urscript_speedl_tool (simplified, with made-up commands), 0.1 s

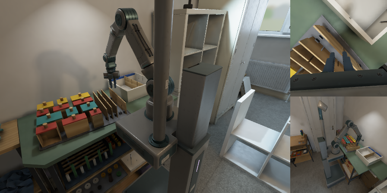R -257 464 1034, 0 100 1, 100 0 -5, 20. Base. Camera 617, -1 48 88, 100 2 0

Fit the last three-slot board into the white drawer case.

speedl(in_tool([-0.095, -0.064, -0.002, 0.01, 0.00, -1.10]), a=5)
rq_move(210)
set_base([0.000, 0.000, 0.00])
